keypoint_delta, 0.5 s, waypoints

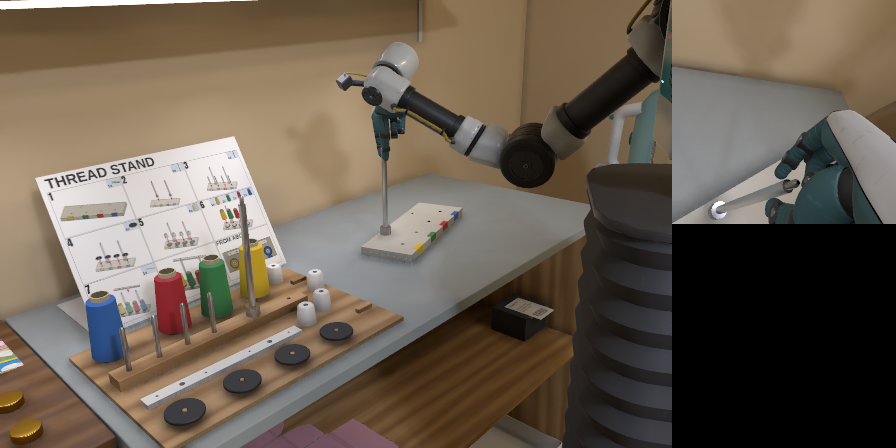R 90 309 1312, 0 100 0, -7 0 100, 9, tips 12 29 124, 16 62 125, 7 44 65, -10 41 58, -21 40 52. Base. Camera 523, -2 34 94, 100 5 0

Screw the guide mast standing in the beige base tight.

R501500502528500513471501483t502500501i499503500m500499508r500500507l501499504 B500500500
